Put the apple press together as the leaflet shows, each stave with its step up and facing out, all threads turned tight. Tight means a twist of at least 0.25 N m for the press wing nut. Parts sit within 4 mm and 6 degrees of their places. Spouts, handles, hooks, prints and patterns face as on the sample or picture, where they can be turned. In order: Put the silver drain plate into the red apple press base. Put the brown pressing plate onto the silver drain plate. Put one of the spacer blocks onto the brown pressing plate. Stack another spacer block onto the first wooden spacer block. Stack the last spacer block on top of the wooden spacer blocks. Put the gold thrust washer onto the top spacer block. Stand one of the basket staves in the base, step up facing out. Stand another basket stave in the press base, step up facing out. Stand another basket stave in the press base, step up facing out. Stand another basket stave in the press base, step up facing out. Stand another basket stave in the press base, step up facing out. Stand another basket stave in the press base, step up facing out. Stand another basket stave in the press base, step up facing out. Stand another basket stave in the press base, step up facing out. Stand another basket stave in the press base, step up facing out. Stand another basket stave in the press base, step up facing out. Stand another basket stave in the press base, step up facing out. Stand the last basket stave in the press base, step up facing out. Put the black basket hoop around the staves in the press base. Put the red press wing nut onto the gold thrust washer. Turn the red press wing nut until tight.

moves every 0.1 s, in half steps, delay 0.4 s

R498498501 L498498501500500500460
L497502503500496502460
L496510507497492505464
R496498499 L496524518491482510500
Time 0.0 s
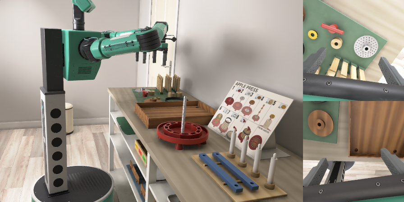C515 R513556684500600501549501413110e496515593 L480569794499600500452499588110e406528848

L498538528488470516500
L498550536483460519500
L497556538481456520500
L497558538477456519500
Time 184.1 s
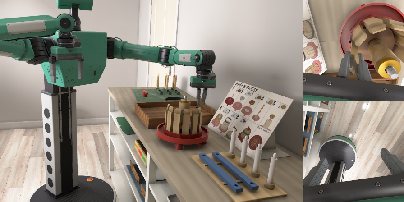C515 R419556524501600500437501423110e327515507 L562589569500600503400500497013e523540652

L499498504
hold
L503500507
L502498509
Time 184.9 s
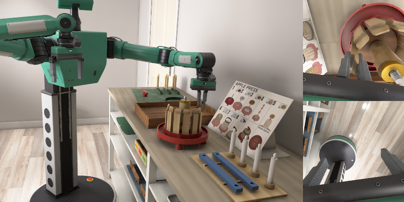C515 R419556524501600501437501423110e327515507 L562590569500600503400500497013e523541652

L498512508
L501516506
L501514504
L499514504
L497518503
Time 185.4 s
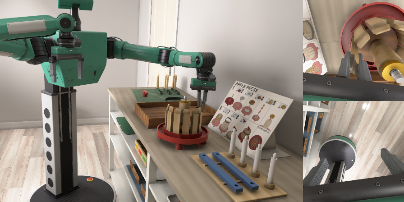C515 R419556524501600501437501423110e327515507 L562591570500600503400500497013e524542654

L497520503
L499520504498500500500
L499516504
L499510504
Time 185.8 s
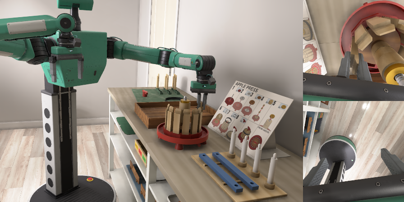C515 R419556524501600501437501423110e327515507 L562595570500600503400500497013e524543654

hold
hold
L499500504500500500527
hold
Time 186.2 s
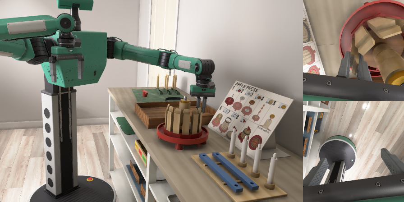C515 R419556524501600500437501423110e327515507 L562599570501600502400501497013e524545654

hold
hold
hold
hold
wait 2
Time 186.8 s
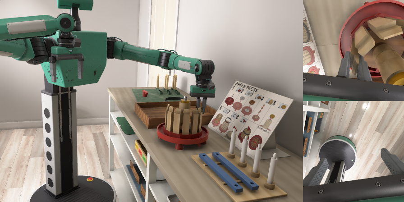C515 R419556524501600501437501423110e327515507 L562599570501600502400501497013e524545654

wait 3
L500484502
L499466504
L497442505
L497428514500496500500
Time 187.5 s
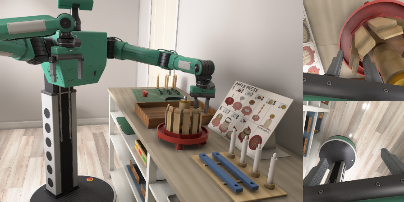C515 R419556524501600500437501423110e327515507 L562599570501600502400501497040e524546654

L494438534500490500500
L495460558500480500500
L491484590500470502500
L490496615500460502500
